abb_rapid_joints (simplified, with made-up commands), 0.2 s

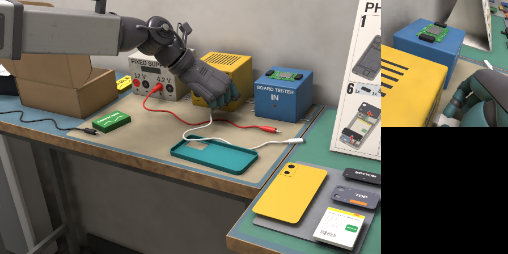R joints 24 73 172 -34 -44 97, 716 -355 27, 44 4 -90, -4 -100 -7, 0, tips 15 36 105, 19 59 104, 7 33 70, -8 29 65, -17 31 57. Torso joints 715. Base. Camera -192 -838 505, 75 47 -46, 50 -86 -8
MoveAbsJ [23.8,73.4,172.1,-33.7,-44.2,96.7], v10, fine, tool0;
g_MoveTo 0.0;
Set_thumb [14.5,35.6,104.9];
Set_index [18.8,58.7,103.7];
Set_middle [6.9,32.8,70.1];
Set_ring [-8.1,28.9,64.5];
Set_little [-17.1,30.8,56.6];
Set_torso [715.0];
Set_base [0.0,0.0,0.0];

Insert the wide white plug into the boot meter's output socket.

MoveAbsJ [23.6,73.4,174.2,-33.8,-44.4,96.8], v50, fine, tool0;
g_MoveTo 0.1;
Set_thumb [20.4,57.2,89.2];
Set_index [23.6,39.4,89.4];
Set_middle [6.9,32.8,70.6];
Set_ring [-8.3,29.1,62.8];
Set_little [-16.6,30.8,57.8];
